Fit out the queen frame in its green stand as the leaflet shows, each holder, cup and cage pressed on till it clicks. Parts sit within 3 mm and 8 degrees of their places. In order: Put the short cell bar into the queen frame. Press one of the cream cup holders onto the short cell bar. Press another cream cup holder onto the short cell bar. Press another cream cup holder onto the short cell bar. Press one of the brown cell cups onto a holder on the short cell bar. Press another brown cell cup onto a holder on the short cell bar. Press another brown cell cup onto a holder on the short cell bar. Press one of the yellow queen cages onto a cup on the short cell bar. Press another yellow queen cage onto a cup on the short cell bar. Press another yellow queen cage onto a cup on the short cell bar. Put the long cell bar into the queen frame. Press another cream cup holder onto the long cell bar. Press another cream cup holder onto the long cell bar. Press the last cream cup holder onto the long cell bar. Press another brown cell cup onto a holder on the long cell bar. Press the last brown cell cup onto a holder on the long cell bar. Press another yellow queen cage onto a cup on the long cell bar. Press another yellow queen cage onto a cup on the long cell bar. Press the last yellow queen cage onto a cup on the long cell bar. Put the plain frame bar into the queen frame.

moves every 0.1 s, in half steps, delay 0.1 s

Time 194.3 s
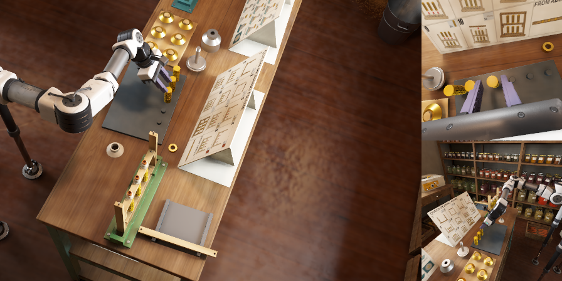C561 R507872507554583486474501404035e444802433

R516546495499500497500
R507554498e506522506
R500548500500500500500
R500532500
R500516500
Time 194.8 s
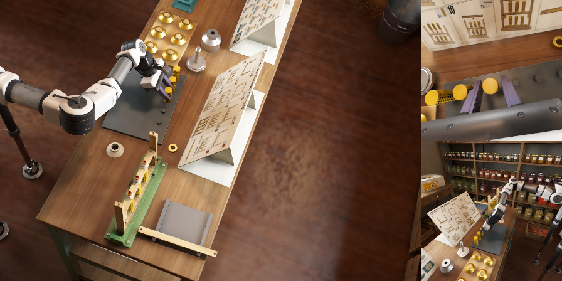C561 R510884507554583485473500404035e446809435

R500506500
hold
R500500500500500500480
hold
hold
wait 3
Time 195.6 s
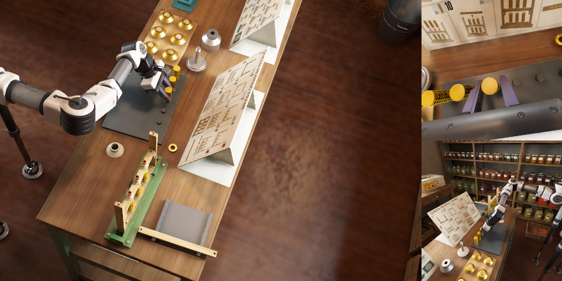C561 R510885507554583485473500404025e446809435

hold
hold
R498478499
R497454497
R493442478
R485444457
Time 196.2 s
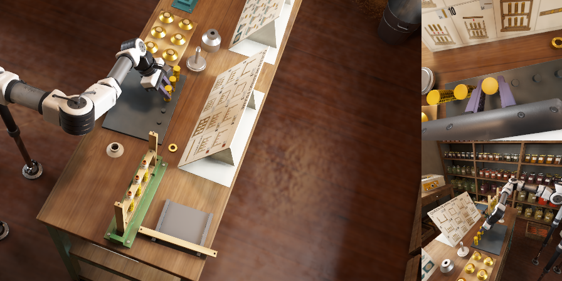C561 R509880506555583485473500404024e445807434

R476450428500502500500
R467456404
R463460392499502502500
R461460390499502502500e418462417
R461460390500504500500e410460423
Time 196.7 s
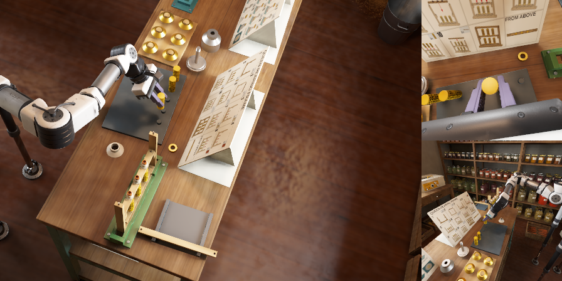C561 R501866483554583485472500404024e428795412

R459460389
R460460387499502502500
R462460388499502502500
R461460390499504502500
R461460390e393514449
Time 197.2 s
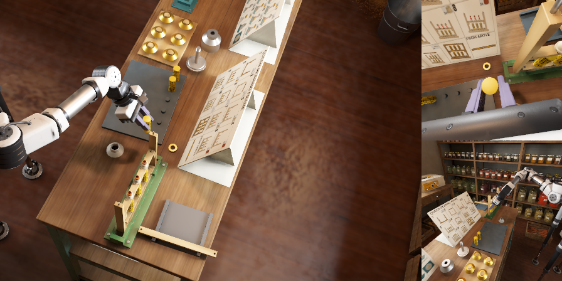C561 R492856457554583484471500404024e406789397

R459458389500502500500e393526455
R460460387500504500500e391514465
R461460390
R464460395
R467464404500502500500
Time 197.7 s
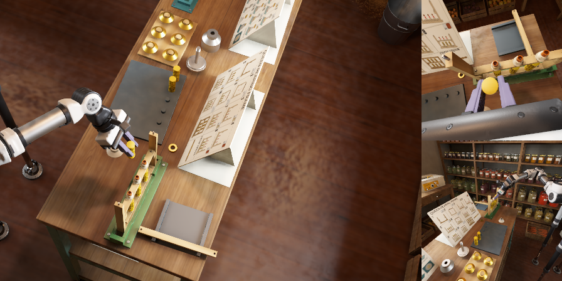C561 R481844424553583482468500405024e371791386

R470472420
R480478440
R488484456
R493488458
R501490454500502500500
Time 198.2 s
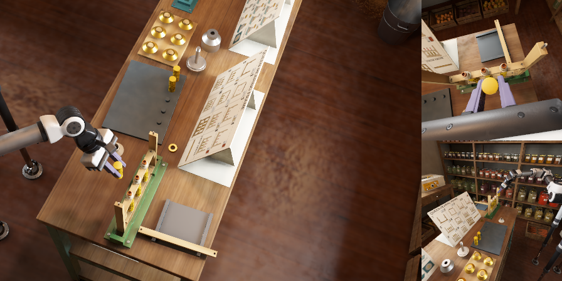C561 R475838407553583482467500405024e359792386

R523496457
R543506462
R544512475
R532512486
R515506494
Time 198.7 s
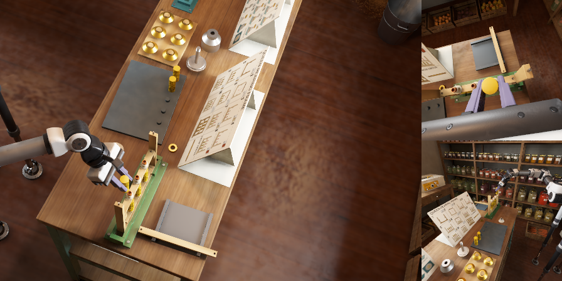C561 R483838397553583482467500406024e366794385

R504502499
hold
hold
hold
R502506501498500499500
R502512501499500497500
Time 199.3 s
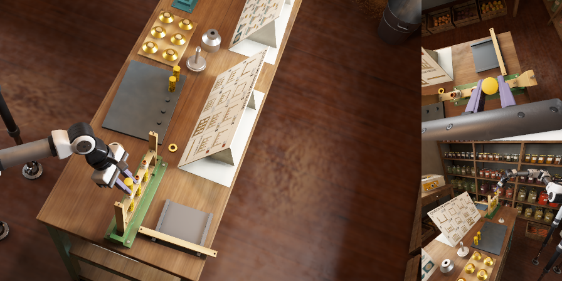C561 R484839397553583481467500406024e366795385

R501516503
R500516500
R500520500
R500524500
R500526500
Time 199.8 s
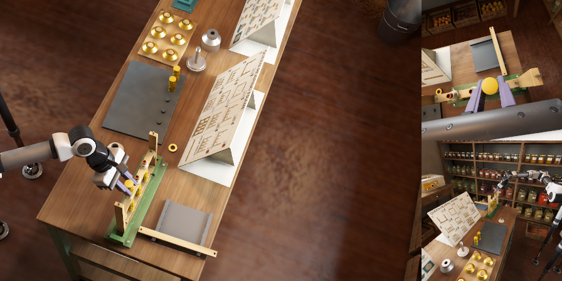C561 R484844397554582481467500406024e366797384

R500524500
R500524500
R500524500
R498526499
R500524500
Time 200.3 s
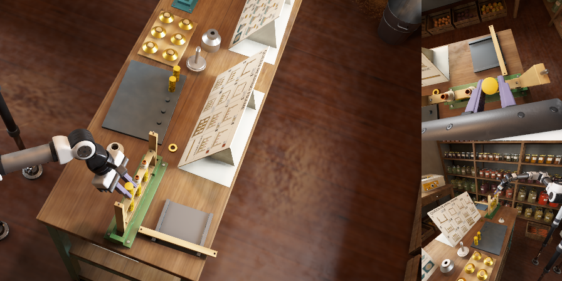C561 R484847397555581480467500406024e366799384

hold
hold
R500512500
R500502500501500504511
R503500499
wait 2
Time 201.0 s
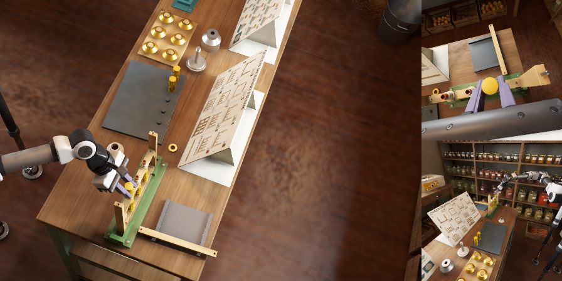C561 R484847397554582481467500406024e366799384

hold
hold
R496496501
R481486506
R463472515
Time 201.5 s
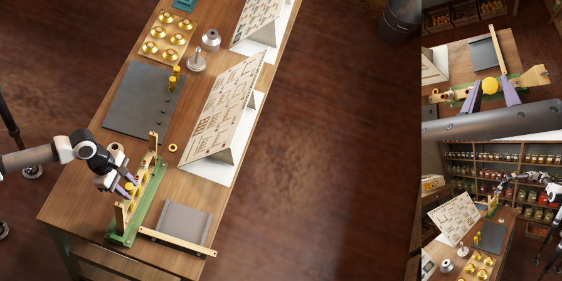C561 R484847397554582481467500406035e366798384

R449462525
R449460533
R472476552
R499498571502498501500
R523516594
